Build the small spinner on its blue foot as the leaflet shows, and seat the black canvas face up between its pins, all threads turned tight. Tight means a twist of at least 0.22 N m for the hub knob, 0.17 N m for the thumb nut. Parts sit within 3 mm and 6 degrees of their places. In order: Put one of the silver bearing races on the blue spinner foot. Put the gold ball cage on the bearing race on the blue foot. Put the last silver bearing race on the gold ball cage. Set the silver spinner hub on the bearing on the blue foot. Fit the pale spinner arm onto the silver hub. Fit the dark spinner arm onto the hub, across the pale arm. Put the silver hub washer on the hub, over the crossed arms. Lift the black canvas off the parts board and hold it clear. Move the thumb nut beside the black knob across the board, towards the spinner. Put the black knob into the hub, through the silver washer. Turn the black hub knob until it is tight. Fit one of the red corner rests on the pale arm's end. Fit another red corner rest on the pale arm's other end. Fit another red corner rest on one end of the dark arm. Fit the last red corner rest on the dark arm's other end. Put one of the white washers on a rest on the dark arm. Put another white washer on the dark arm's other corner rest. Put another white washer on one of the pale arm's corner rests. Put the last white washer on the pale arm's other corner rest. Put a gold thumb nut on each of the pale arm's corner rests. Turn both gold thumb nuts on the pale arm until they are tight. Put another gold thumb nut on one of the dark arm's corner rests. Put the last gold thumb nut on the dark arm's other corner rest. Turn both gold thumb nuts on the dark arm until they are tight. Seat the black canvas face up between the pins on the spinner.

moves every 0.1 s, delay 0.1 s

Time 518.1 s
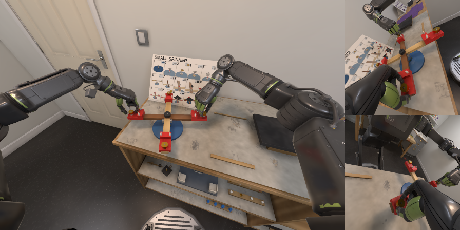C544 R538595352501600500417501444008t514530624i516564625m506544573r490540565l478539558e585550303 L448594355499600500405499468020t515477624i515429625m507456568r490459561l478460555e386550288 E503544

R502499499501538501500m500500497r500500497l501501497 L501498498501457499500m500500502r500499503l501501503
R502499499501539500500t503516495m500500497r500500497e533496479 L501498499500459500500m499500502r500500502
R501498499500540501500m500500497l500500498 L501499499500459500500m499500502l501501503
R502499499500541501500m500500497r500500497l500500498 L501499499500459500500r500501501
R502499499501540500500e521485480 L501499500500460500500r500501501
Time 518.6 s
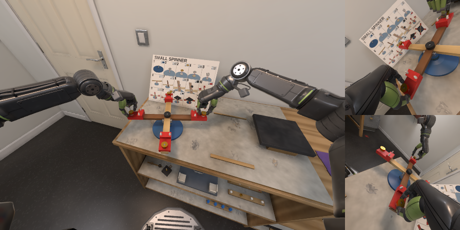C544 R538595352500600499401501513008t515531624i515564626m506544568r490540561l479540554e603549293 L448594355500600500456500410019t515477624i515429625m506457573r490459565l479461559e380545281 E503544

R501498499501539500500m500500497r500501497l500501498e515478483 L501499500500460500500
R502498499501539500500 L501499499501461500500
R502498499501539500500m500500497r500501498l500501498 L501498500501461500500
R501499499500539500500e498476495 L501499499500461500500
R501499500500537500500e495486501 L501499499500463500500
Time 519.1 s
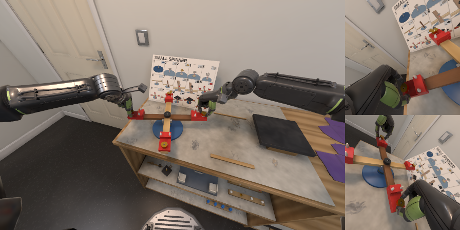C543 R538595352500600500435500576008t516531624i515564626m506544564r490541557l478541551e611540284 L448593355500600501528501404019t515477624i515429625m506457574r490460566l479461559e387541289 E503544

R501499499500540500500t501515496m500501499r500501499e494506508 L500499499500460500500
R501499499500545500500e488511515 L501499499500456500500
R501499500500548500500 L502499499499455500500e536495524
R501498500501550500500 L501499499499456500500e537485519
R501498499501550500500 L500499499500465500500e531477511
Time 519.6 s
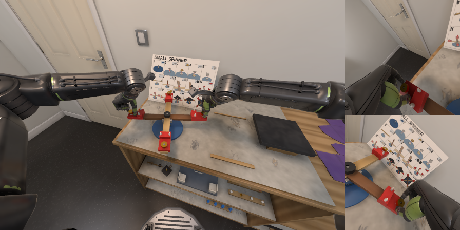C544 R538595352500600500510501599008t516531624i515564625m506545563r490542556l478541551e605538289 L448594355500600501588500452019t515477624i515429625m506457574r490460566l479461559e403538302 E503544

R501499499500547500500 L500498499501482500500
R501499498500536499500e469493516 Le506493501
R501498498500517499500
hold
R502499499
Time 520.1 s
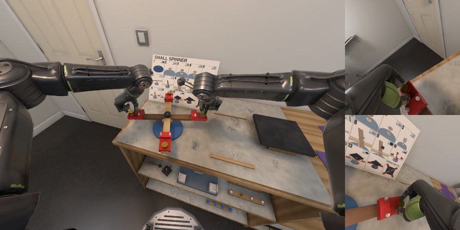C544 R538595352500600500565500576009t516530625i515563625m506545563r490542556l478541551e590534298 L448593355500600501597500475019t515477624i515429625m506457574r490460566l479461559e412531304 E503544

R502499499500500500500
hold
hold
Rt500509498i501492498 L501499499500501500500t500495500i500505500
R501499499500498500500t500501500i500499500 L502499500e504495500
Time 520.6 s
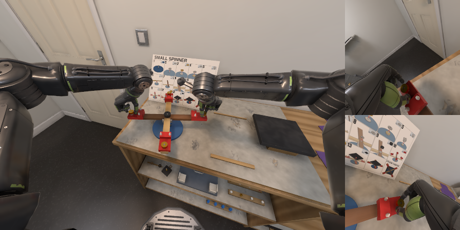C544 R538595352500600500566500576009t516530625i515563625m506545563r490542556l478541551e590534298 L448593355501600501597500474019t515477624i515429625m506457574r490460566l479461559e412531304 E503544

R501499499500492500500t500498500i500502500 L502499500500501500500t500495500i500505500e505492500
R501499499500484500500t500496500i500504500 L501498499500502501500t500496500i500505500e503493499
R500499499500473500500t500493500i500507500m500500502r500499502l500499501 L501498498500508500500t500496500i500505500e497496497
R500499499500462500500t499494500i500506500m500498504r500499504l500499503 L501499499500515500500t500496500i500501500
R500498498500455501500t499497500i500503500m500498507 L500499499500526500500t499500500i500504499
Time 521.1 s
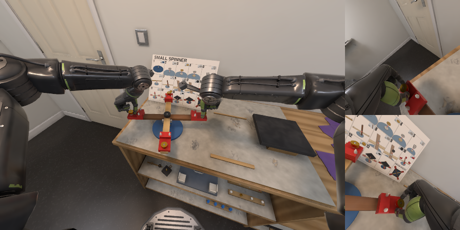C544 R538595352500600500539500592018t516524625i515569626m506545564r490541557l478541551e595534295 L448593355500600501594500465010t516470625i515434626m506457574r490460566l479461559e412528303 E503544

R500499498500451501500m500499507r500499506l501499505e533511477 L500499499500536500500t500494498i501510497m500500499r500500499
R500499499500452500500m500500506e525505480 L500499499500541500500t500489496i502514496m500500497r500500497l500500498
R499498499500456500500m500500502r500499504l500500503 L499499499500541500500t500483494i502516495l501500497
R499498500500459501500m500500502l500500502e511508491 L498499499500541500500t500484495i502514496m500500497r500500497
R499499500500460501500m500501502r500500502l500500502 L498499499500539500500m500500497r500500497l501499497
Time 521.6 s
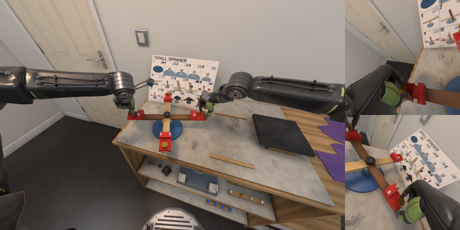C543 R538595352501600499456501590020t515522625i515571626m506543572r490540564l478540557e609538286 L448594355500600500550500413007t516469624i515438625m506456571r490460563l479461557e398529295 E503544

R500499500501461501500e501512502 L498498499500538499500m500500497r500500497
R500499500501461500500 L498498500500539499500m500500497r500500497l500500498
R499499499500459500500 L498499500501541499500m500500497r500500497l500500498
R499500498500458500500 L498499500501541500500
R499499499500460500500e479511520 L498499500500539500500m500500497r500499498l500499498
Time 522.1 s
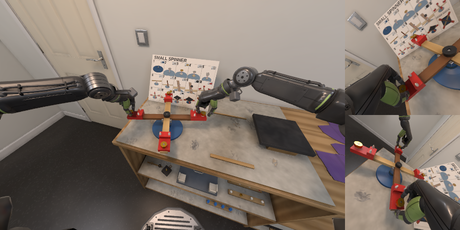C543 R538595352500600499407500536020t515522625i515571626m506544574r490540566l478540559e609545287 L448594355500600501477501403007t517469624i516438625m506456566r491460559l479461553e384536284 E503544

R499499499500462500500 L498499500500537499500
R499499499501462500500 L498499500500537499500
R500500499501461500500 L498498500500538500500t499485495i502514495m500499498r499499499l500499499e502520508
R500499499500461499500 L499498500499539500500e507527515
R500499499500460499500 L499499499499543500500e513529521
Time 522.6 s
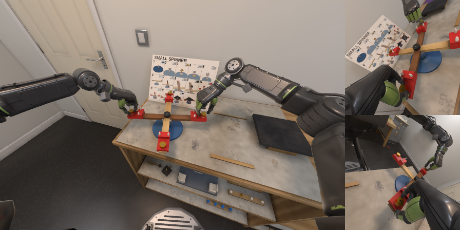C544 R538595352500600500406500465020t515522625i515571626m506544574r490540566l478540559e595551298 L448594355499600501419500442007t517468624i515437625m506456563r490459557l479459551e381543282 E503544

R499499498500460499500 L499499499499548500500t499486496r500499499l500499499
R500499498500473500500 L500499498499548499500
R501499498500490500500 L501498498499543499500
L503498498500529500500t500488496i502513496r500499499
Lt501490497i502510497
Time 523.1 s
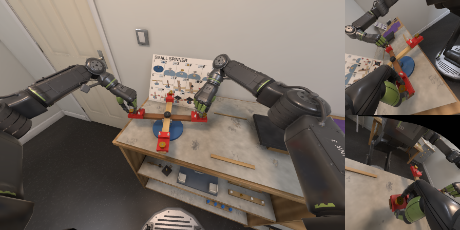C544 R538595352500600500433500426020t515522625i515571626m506544574r490540566l478540559e580550305 L448594355500600501402500519007t515469624i515438625m506455562r490458556l478458550e392552295 E503544

Lt501487496i502511497
L501499498500500500500t501484495i502512496
Lt500489497i501508498
Rt500506500i500496500 Lt499493498i500504499
R502499497t500507500i500494500 Lt500497499i500502499
R502499494t500507500i500494500 L502499499500499500500t500501500i501500500
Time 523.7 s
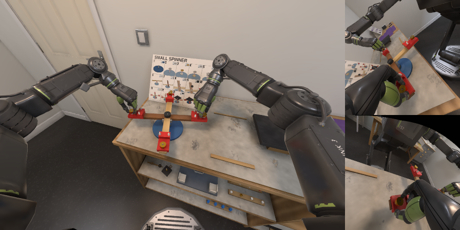C544 R538595352500600500433500426018t515523625i515570626m506544574r490540566l478540559e580550305 L448594355500600501403500524008t515470624i516438625m506455562r490457555l478458550e394552297 E503544

R502499494500501500500t500506499i500499499 Lt500502500i500498500
R502500497500502500500t500506499 L501498499500498501500t500504500i500495500
R502500498500507500500t500503499i500496499e506498498 L501498500500493501500t500506500i500493500m500501504r500502502l500502503
R501499498500513500500t501507498i501488498m500500498r500500499l501500499 L500498501500487500500i500494500r500502506l500501503
R501498498501524500500t501512496i502482496m500500497r500500497l501500497 L500499502500477500500t500502500m500500507r500501505l501502506
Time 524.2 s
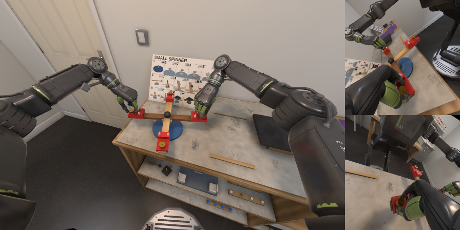C544 R538595350500600500429500430009t515532624i515567625m506544574r490540566l478540559e583550304 L448594355500600500402500519016t515475624i516433625m506456563r490458556l478459551e394552296 E503544

R501499499501535500500t502515496i502482495m500500497 L500499502500466500500i499498500m500500506r500501507l501501503e480497480
R502499499500541500500t502516495m500500497r500500497e537497478 L501498500501459500500m500500506l500500502
R502499499500544501500t503516495m500500497r500500497l500500498 L500498499501456500500m500501504r500500504l500500502
R502499499500544501500m500500497l500500498 L500498499500456499500m500500502r500500502e485489481
R502499499501542500500m500500497r500500497l500500498 L501498500500458499500m500500502
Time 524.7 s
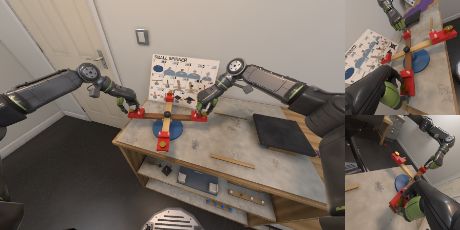C544 R538594351501600500401501486008t514531624i515564625m507544570r491540562l479540556e601549295 L448593356499600501410499456019t515477624i515429625m506457573r490460565l478460556e384550286 E503544

R501499500501541500500m500500497r500500497l500501498 L502499500500459500500l500500502
R501499499501540501500e516482482 L502500499500460500500
R501499499501538501500t502515495m500500497r499501498l500501498 L501498499500462500500
R501499499500538500500 L500498499500462500500
R501499499500537500500e498477495 L500499500501463500500l501501501
